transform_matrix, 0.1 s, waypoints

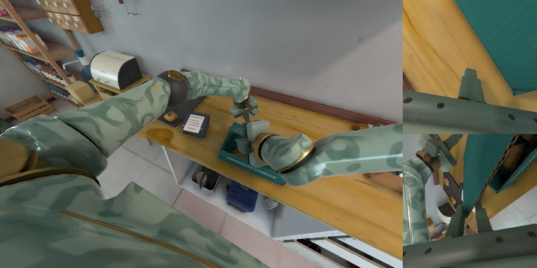R 411 58 213, 57 54 -62, -45 -42 -79, 20. L 657 64 74, 28 -34 -90, -57 69 -44, 0. Base. Head 28 50. Camera 109 36 551, 57 30 -77, 47 -88 0
right matrix: 0.685 -0.448 0.575 0.411 -0.729 -0.423 0.539 0.058 0.001 -0.788 -0.616 0.213; gripper: 0.020
left matrix: -0.771 -0.574 0.277 0.657 -0.637 0.694 -0.337 0.064 0.001 -0.436 -0.900 0.074; gripper: 0.000
base: 0.000 0.000 0.000
head: 0.489 0.872

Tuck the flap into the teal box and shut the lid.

right matrix: 0.685 -0.448 0.574 0.410 -0.728 -0.423 0.539 0.058 0.002 -0.787 -0.616 0.213
left matrix: -0.776 -0.564 0.281 0.651 -0.630 0.699 -0.338 0.078 -0.006 -0.439 -0.898 0.074
head: 0.484 0.872
